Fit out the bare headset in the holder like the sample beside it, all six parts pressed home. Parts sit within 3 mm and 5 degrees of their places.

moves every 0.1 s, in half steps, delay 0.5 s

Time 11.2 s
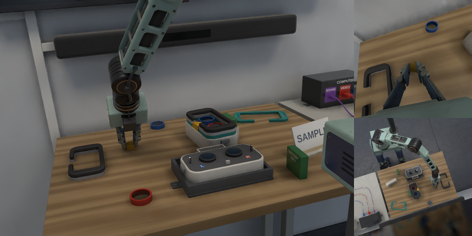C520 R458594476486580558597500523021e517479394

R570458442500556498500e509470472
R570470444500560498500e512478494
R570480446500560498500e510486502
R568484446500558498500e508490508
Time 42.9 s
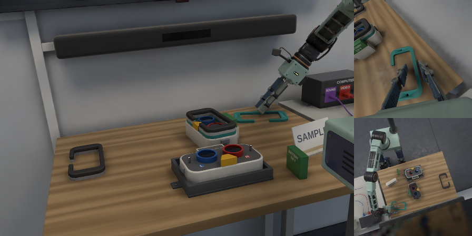C520 R567594535436577506509500600038e611504451

hold
hold
R500502500498500500462
hold
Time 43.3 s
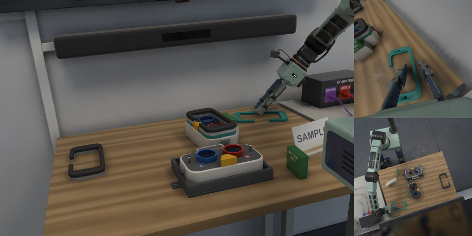C520 R566596536436577506510500600038e610507451

R500502500500500500500
hold
hold
hold
hold
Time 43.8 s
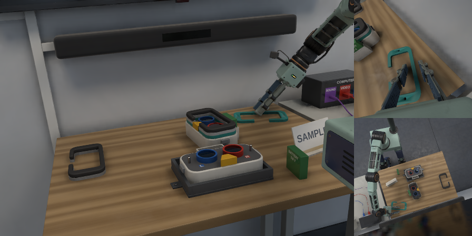C520 R565596537436577506510500600035e609508451

hold
hold
hold
R500486500
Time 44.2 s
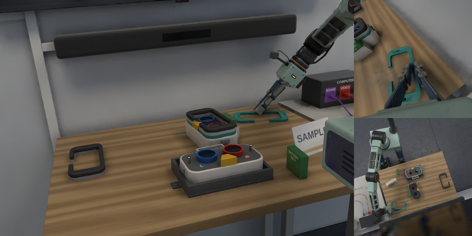C520 R565597536436577506510500600011e609509451

R498470496
R491446482500498500500
R481432465500496500500
R470428443500494500500
R462438425498490500500
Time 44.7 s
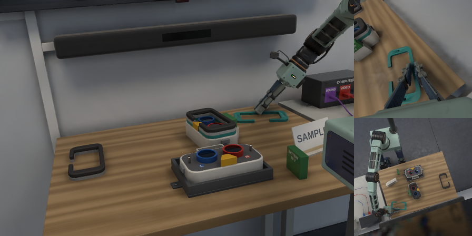C520 R565596536436577506510500600011e609509451

R457450413498488500500
R453460409498488500500
R453468405498488500500
R453476405496486500500
